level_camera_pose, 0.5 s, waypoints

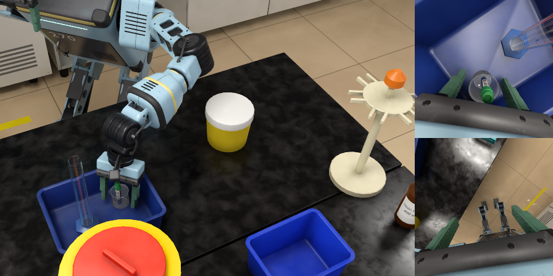R -463 753 1143, 0 100 0, -96 0 28, 110. L -180 1068 816, -8 97 -25, -96 0 28, 72. Camera 1101, 3 71 70, 100 -5 0
R384688536500600500404500528110 L455767454492597475404500528072

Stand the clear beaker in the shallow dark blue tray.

L455760455
